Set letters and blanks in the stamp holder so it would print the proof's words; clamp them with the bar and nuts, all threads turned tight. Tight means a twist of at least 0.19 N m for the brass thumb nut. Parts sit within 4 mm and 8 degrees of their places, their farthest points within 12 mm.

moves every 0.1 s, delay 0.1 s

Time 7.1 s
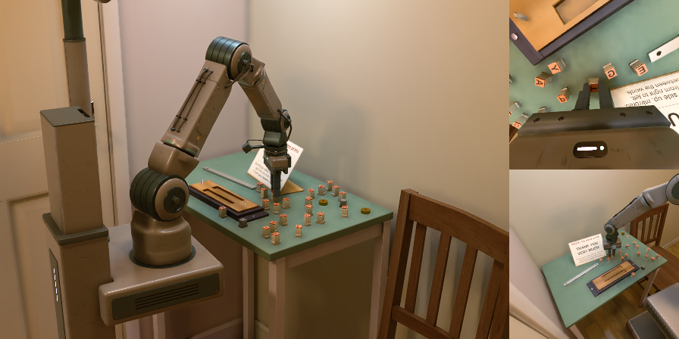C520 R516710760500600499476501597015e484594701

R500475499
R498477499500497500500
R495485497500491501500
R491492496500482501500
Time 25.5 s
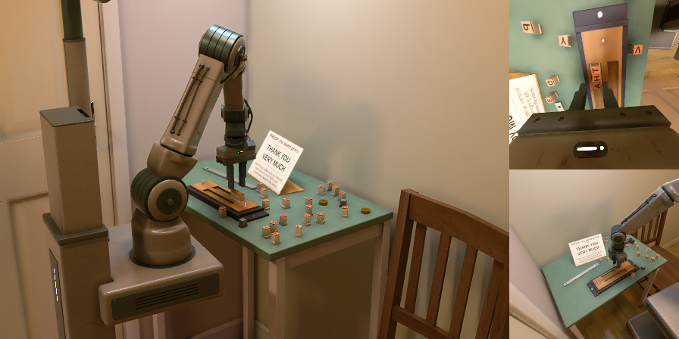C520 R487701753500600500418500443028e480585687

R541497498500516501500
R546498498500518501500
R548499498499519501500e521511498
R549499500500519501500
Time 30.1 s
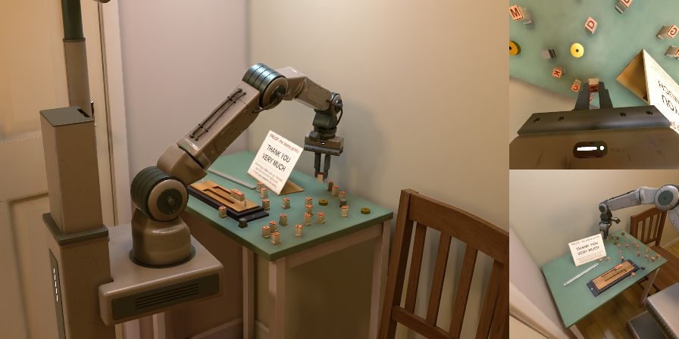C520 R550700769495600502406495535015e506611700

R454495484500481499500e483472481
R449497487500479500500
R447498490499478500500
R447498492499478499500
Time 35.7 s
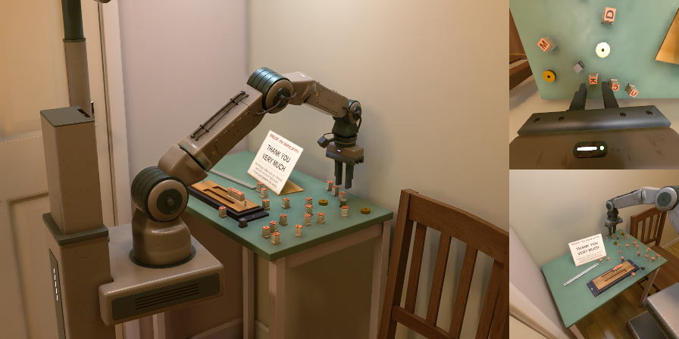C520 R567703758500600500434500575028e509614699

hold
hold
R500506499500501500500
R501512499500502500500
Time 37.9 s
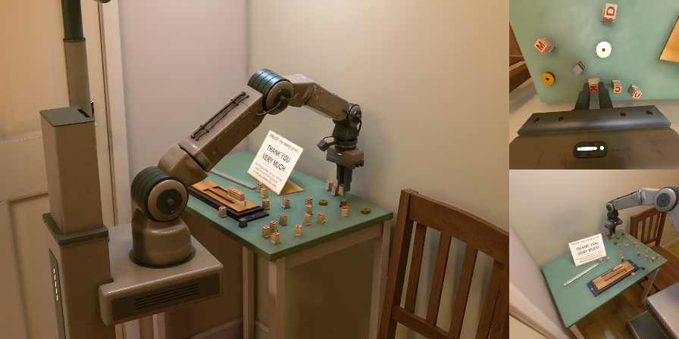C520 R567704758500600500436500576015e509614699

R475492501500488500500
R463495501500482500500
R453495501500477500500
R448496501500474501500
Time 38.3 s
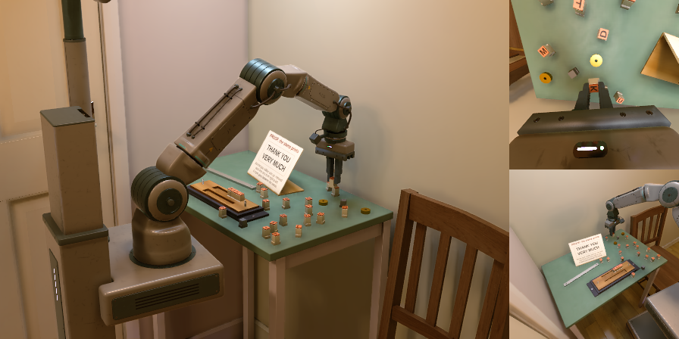C520 R557700758500600500424500564015e504606696

R446497502500474501500e482478489
R445498502500474500500e482481490
R445498501499473500500
R445499502499473501500
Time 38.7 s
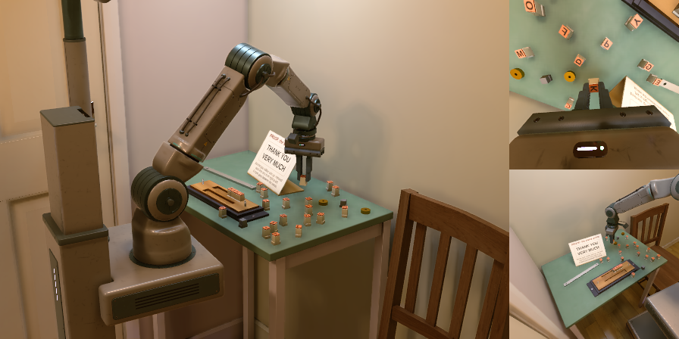C520 R534698759500600500405500531015e495596692

R445500503500473501500
R445501502500473500500
R445501501500473500500
R445501502500473501500
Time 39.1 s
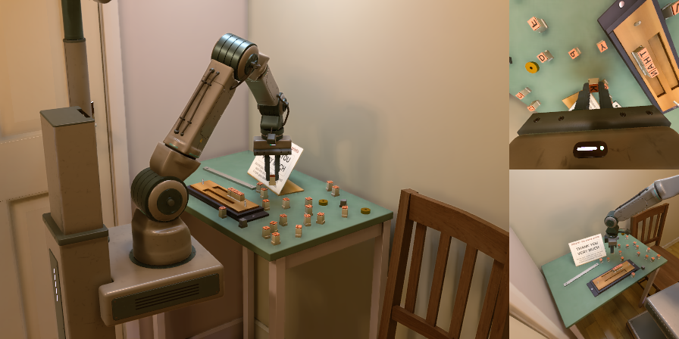C520 R510698760500600500401500490015e487590690

R448500502500474501500
R451501502500476500500
R459501501499480500500
R470501501499486501500
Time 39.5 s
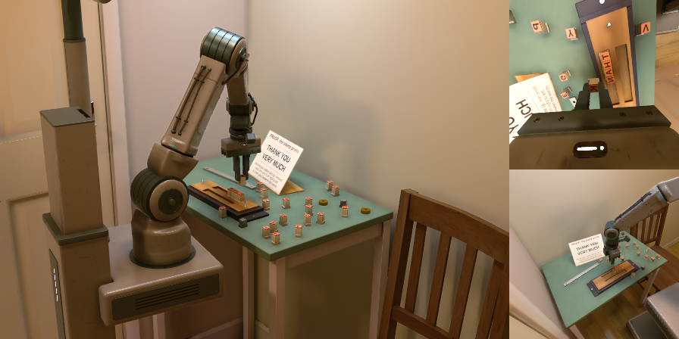C520 R487698761500600500412500453015e480586690

R483501501500491501500
R493501500
R498500500
hold
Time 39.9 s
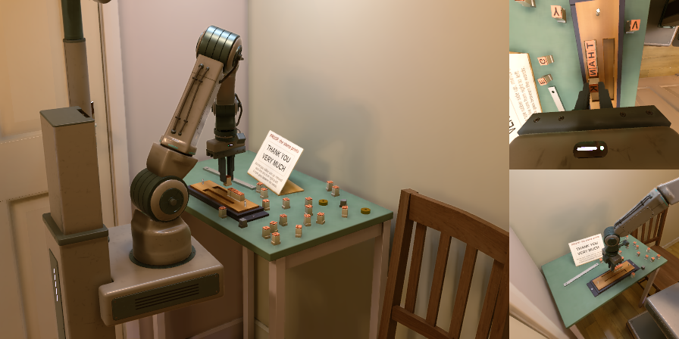C520 R478699761500600500420500440015e478586691

hold
R500505500
R501510500500499500500
R501513500
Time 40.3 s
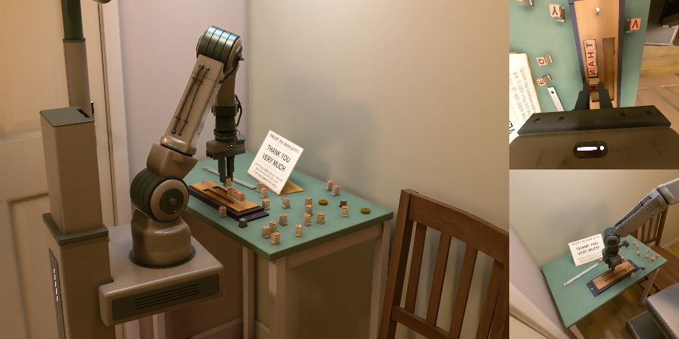C520 R478700761500600500420500440015e478586691

R501513499
R500512499
R501510499
R501507500
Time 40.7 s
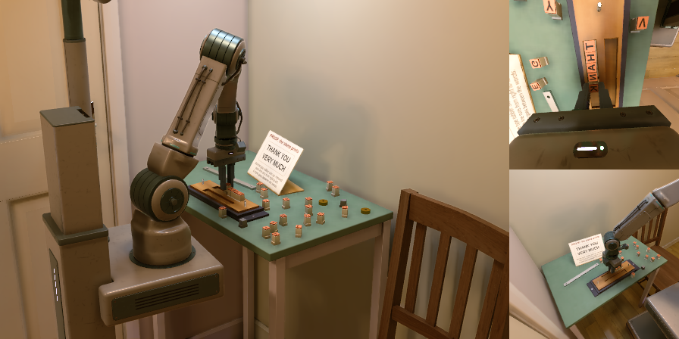C520 R479706761500600500420500439015e480588694

R501504499
R501502499
R501501499
R501501499
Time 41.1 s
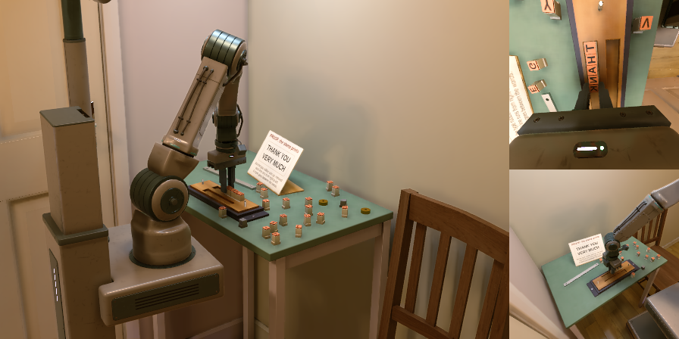C520 R479707761500600500420500439015e481589695

hold
hold
R500500500500500500513
hold
hold
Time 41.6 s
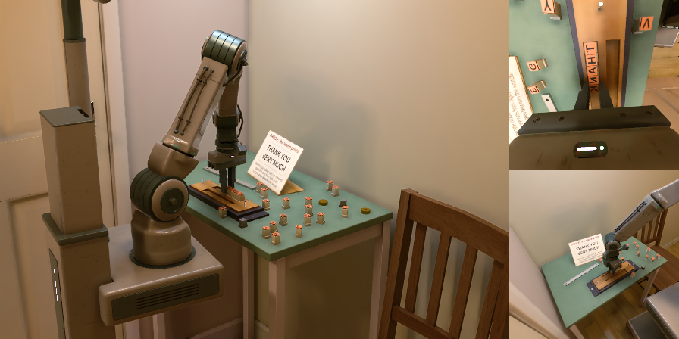C520 R479707761500600500420500439028e481589695

hold
R500494500
R500484499
R501481495
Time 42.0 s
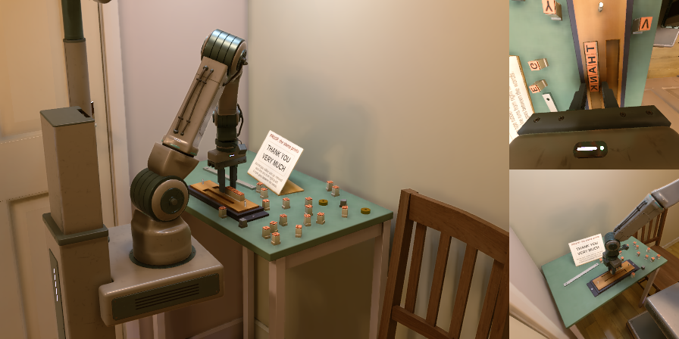C520 R479706761500600500420500439028e481589695

R503487488
R506494478
R508496467
R510497458500499500500
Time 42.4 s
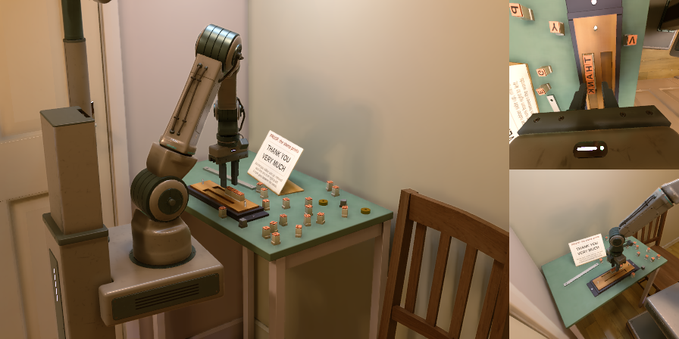C520 R481701754500600500420500439028e478585688

R511498453
R512500451e486487469
R512501450e485488471
R512502452499499500500e482490475
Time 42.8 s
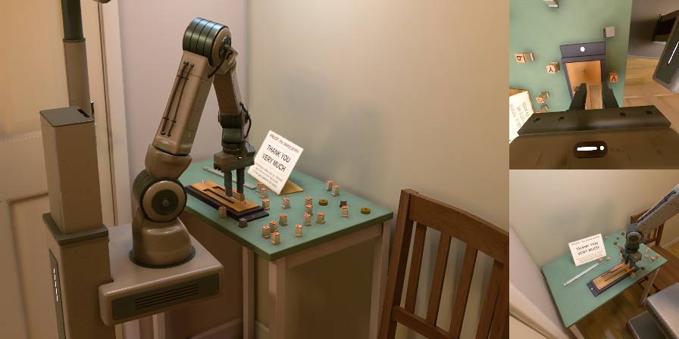C520 R486700733500600501421500439028e472579675

R510504456e482492481
R508506463
R507507472
R505506483
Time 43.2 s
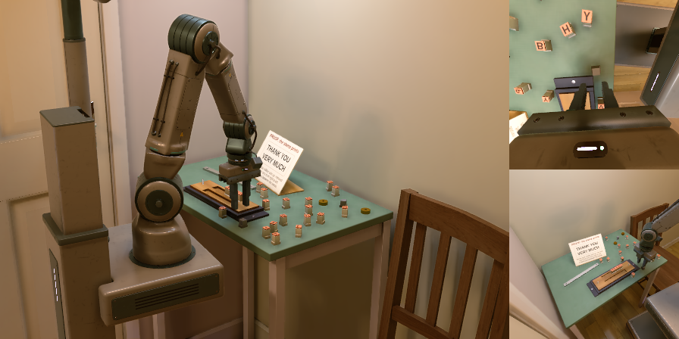C520 R491702715500600500422500438028e465575665

hold
R500500499
hold
hold
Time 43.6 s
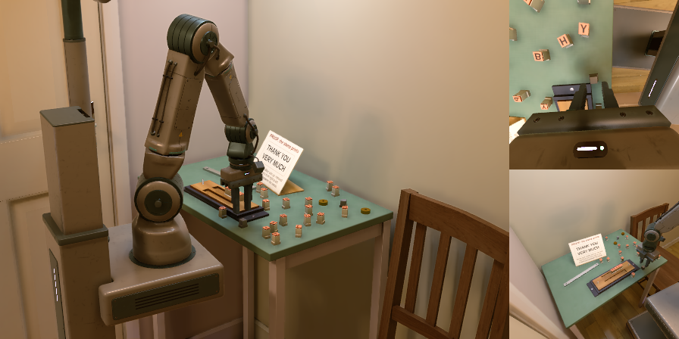C520 R491703713500600500422500438028e465575665

R500506501500499500500
R500512501
R500515501500499500500
R500516500
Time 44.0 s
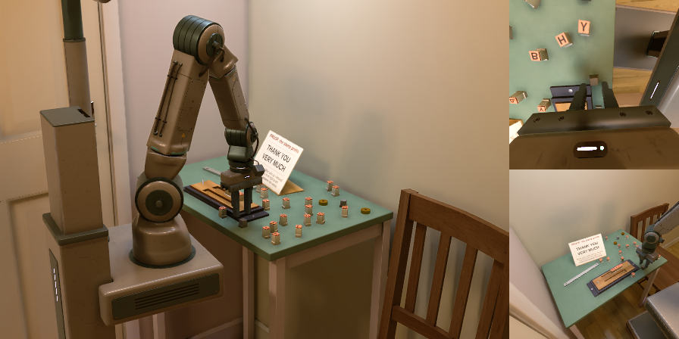C520 R491707713500600500422500437028e468576666

R499513500
R500509500
R500504500
hold
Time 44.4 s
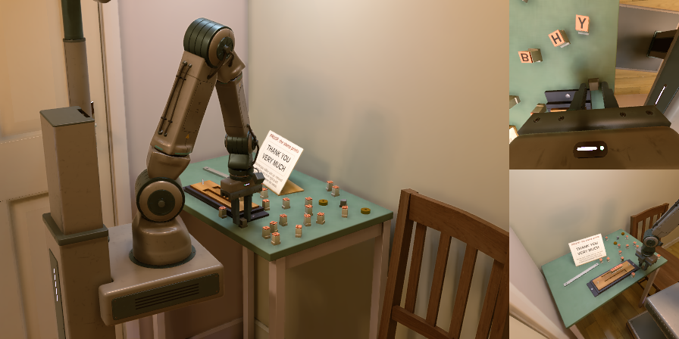C520 R491712713500600500423500437028e474578669

R500500500
hold
R500500500500500500484
hold
hold
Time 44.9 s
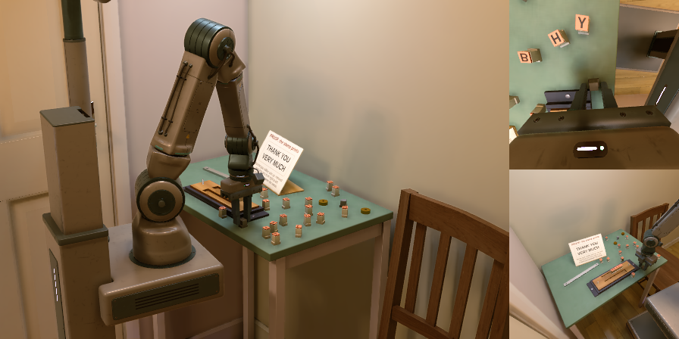C520 R491712713500600500423500437015e474578669

hold
R500498500
R500492500
R500484500
R500477500
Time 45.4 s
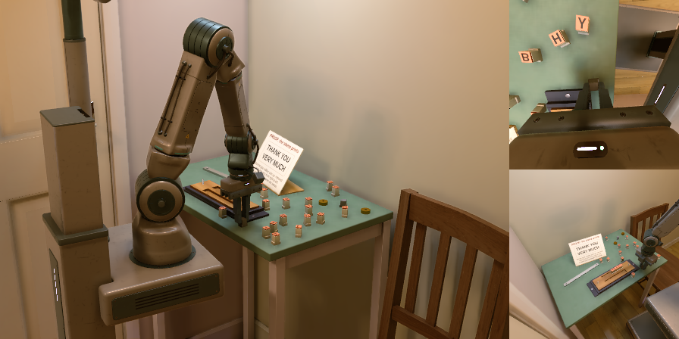C520 R491710713500600500423500437015e473578668

R500474501
R497480508
R495488518
R492493530500501501500
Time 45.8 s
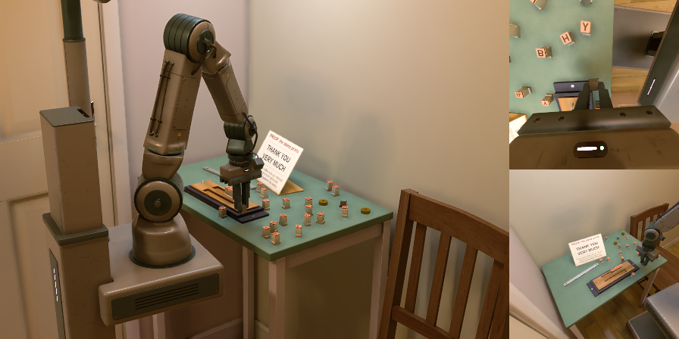C520 R490701715501600500422500437015e463574665

R489494540
R487496548500501500500
R486498552
R485500553500502500500
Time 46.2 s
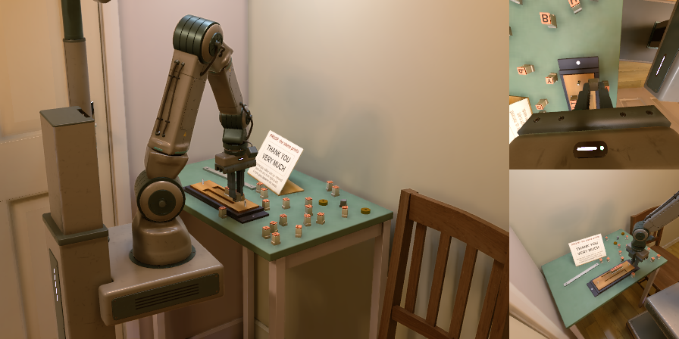C520 R486698731500600500422500438015e469577671

R485500553
R486500550501501500500
R487501545501501500500
R490501534
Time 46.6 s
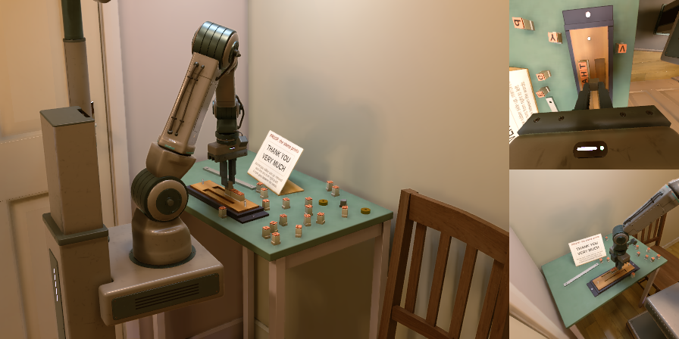C520 R479698753500600499420499440015e477583685

R493501523
R497501512
hold
hold
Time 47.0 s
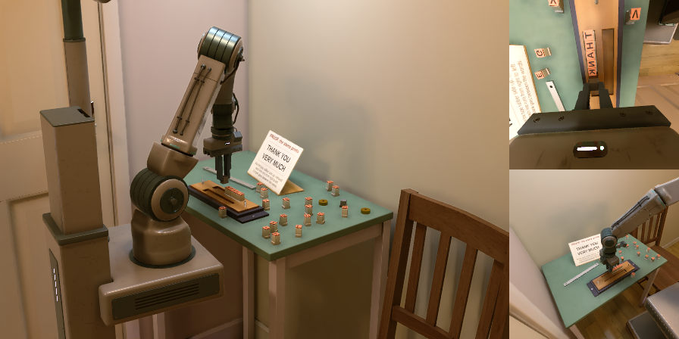C520 R476699765500600500420499440015e479587694

R500499499
hold
hold
R500505499
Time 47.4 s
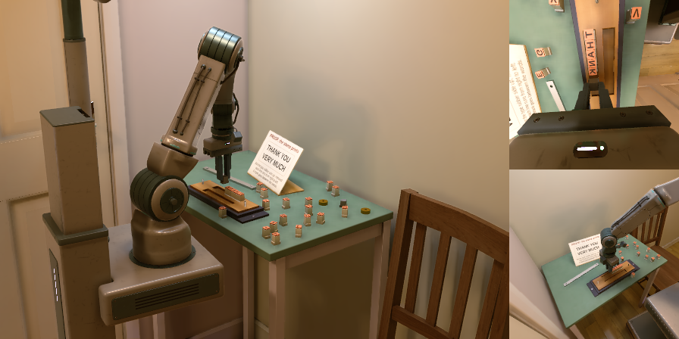C520 R476699764500600500420500440015e479587693

R501510499
R501513500500499500500
R500514500
R500512499
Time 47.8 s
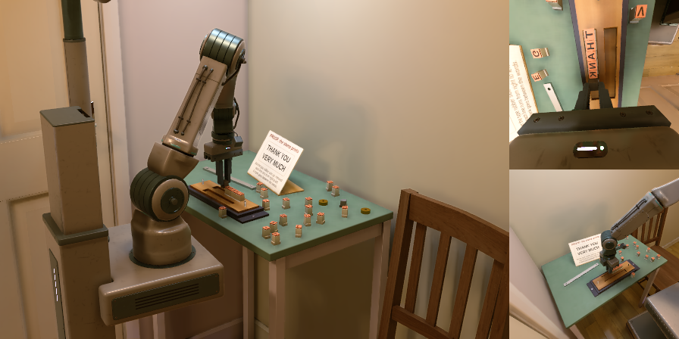C520 R476703764500600500421500439015e480589695

R501509499
R502507499
R501505499
R501503499
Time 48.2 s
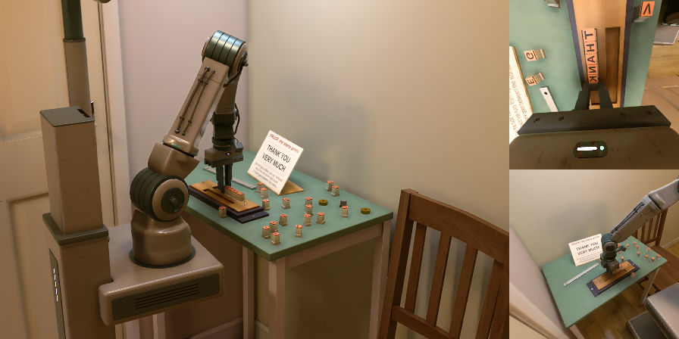C520 R477707764500600500420500439015e481590697

hold
hold
R501500499
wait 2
R501500499500500499513
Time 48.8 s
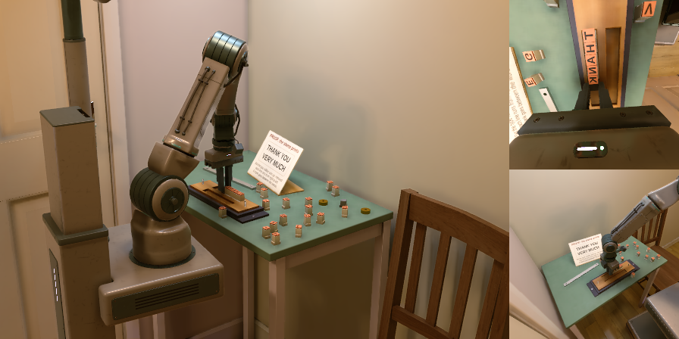C520 R477707764499600500421500439015e482590697

hold
hold
R499500500
R499494500
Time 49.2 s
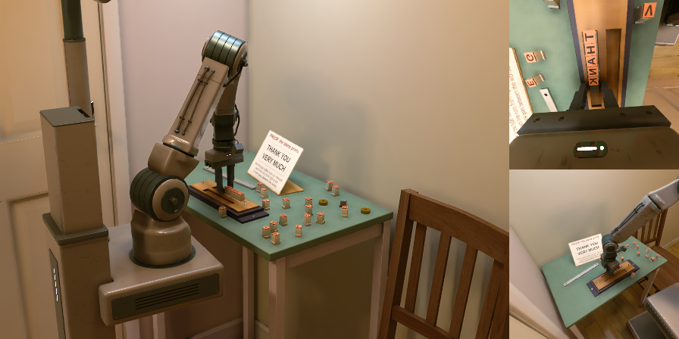C520 R477707763500600500420500439028e481590697

R499484500
R503481498500497500500
R508488494500490500500
R514494490500481501500e512500486
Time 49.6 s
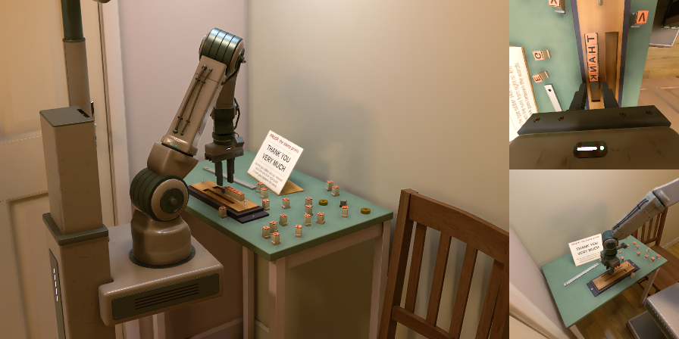C520 R478702763501600500423501436028e480588694

R522496485499472501500e518502482
R527498481499465500500e520502479
R529499479500460500500
R531500478500457500500
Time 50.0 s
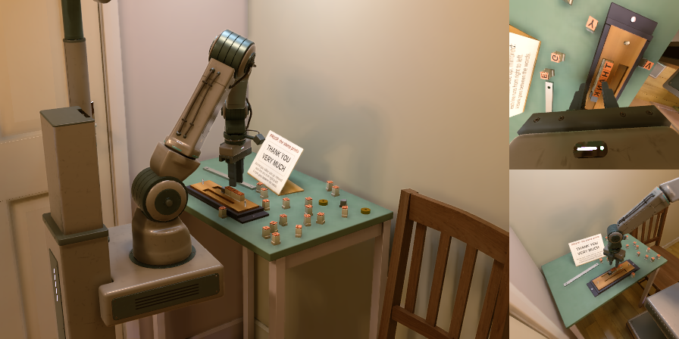C520 R487700756500600500458500409028e486588687

R532501477499457500500
R530503478499459500500
R528504480500461501500
R524505483500467501500
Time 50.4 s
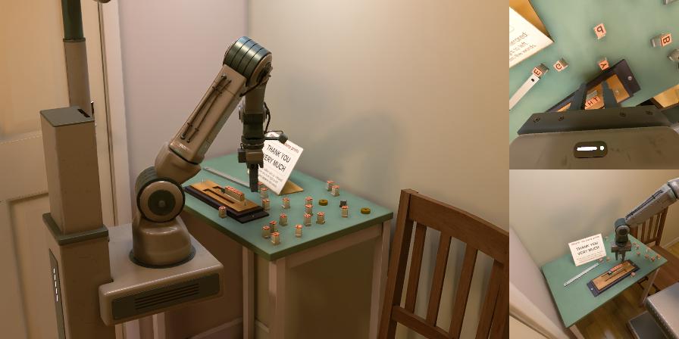C520 R501701747500600500518500402028e496591676

R518507488500476500500
R510506493500486500500
R504503497500494500500
hold
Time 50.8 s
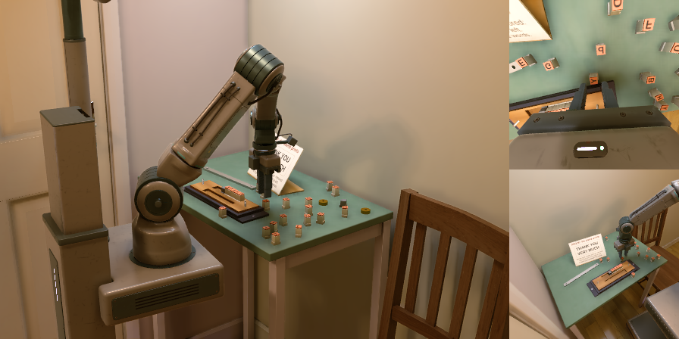C520 R507703742499600500548501412028e503594670

hold
hold
hold
R500505500
R500511501
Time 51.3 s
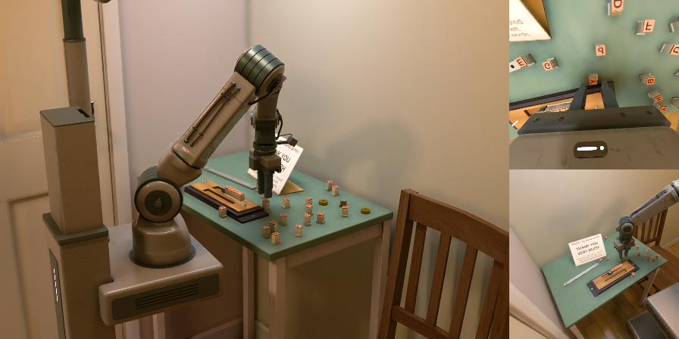C520 R507703742500600500548500412028e503595669

R500515501
R500515500
R499512500
R500508500
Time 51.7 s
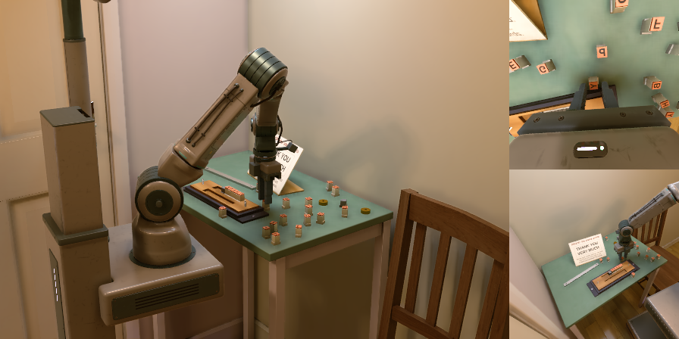C520 R507709742500600500548500412028e505597672

R500504500
hold
hold
hold
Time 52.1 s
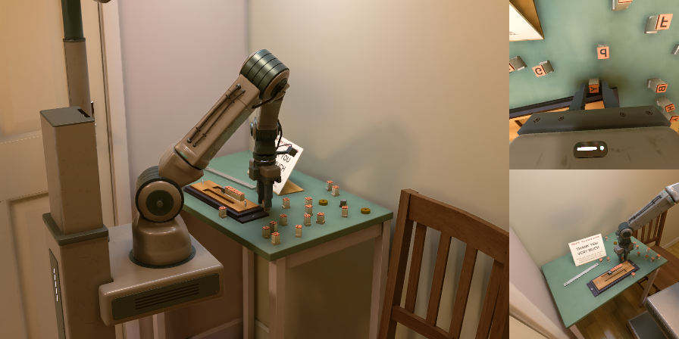C520 R507711743500600500548500412028e506598673

R500500499500500500484
hold
hold
hold
R500496500
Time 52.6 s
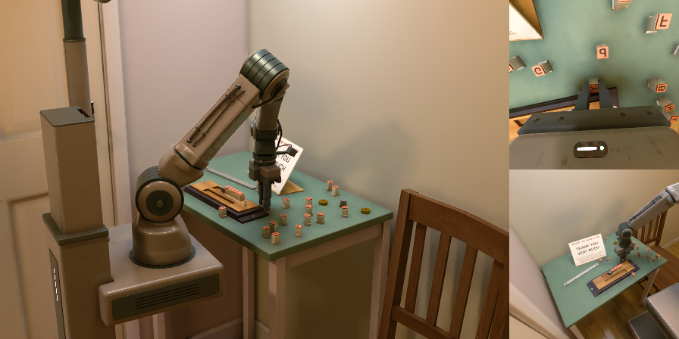C520 R507711742500600500548500412015e506598673

R500488500
R500480500
R500474500
R497476503499503500500
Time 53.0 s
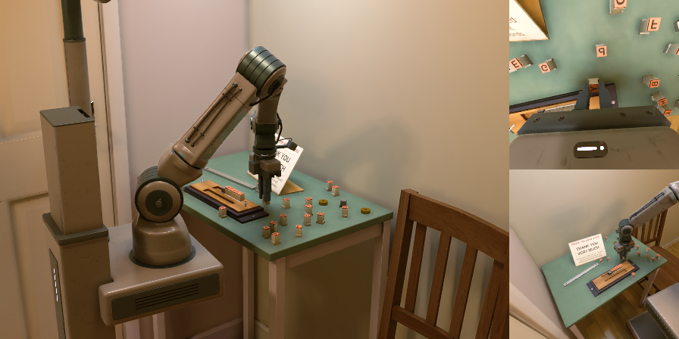C520 R507705742500600500548500412015e504596671

R492484506499510500500
R484492512500519500500e489493510
R477495518501529499500e485492518
R471496522500536499500
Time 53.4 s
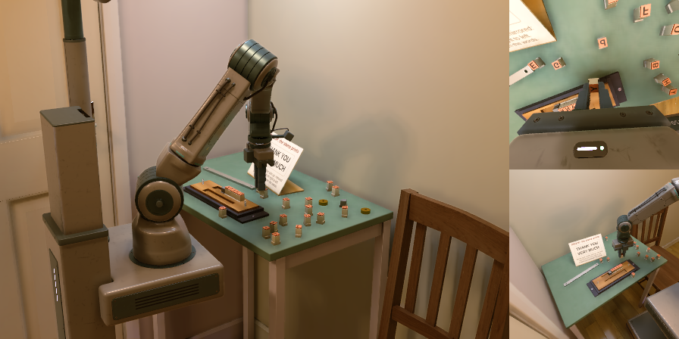C520 R503699746500600500529500404015e499592672

R467497525500540500500
R465498526501542500500
R465499526501543500500
R466500525500542500500
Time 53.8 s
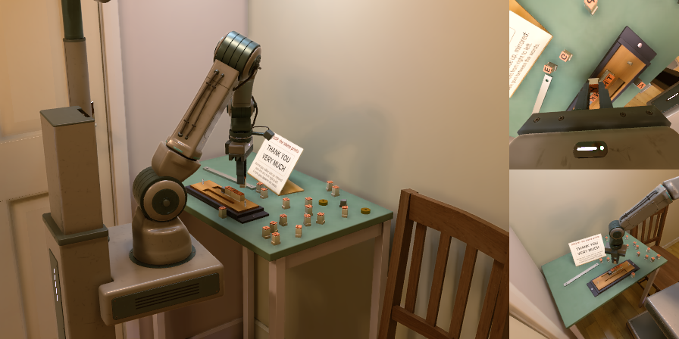C520 R488698757500600500470500405015e490589683

R469500524500539500500
R475500520501533500500
R481501514501524500500
R489501508500515500500
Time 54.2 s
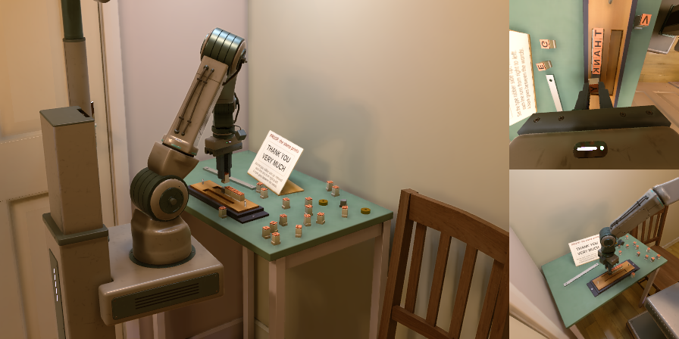C520 R476698766500600500425500433015e481588693

R495501503
hold
R500500500500500500500
hold
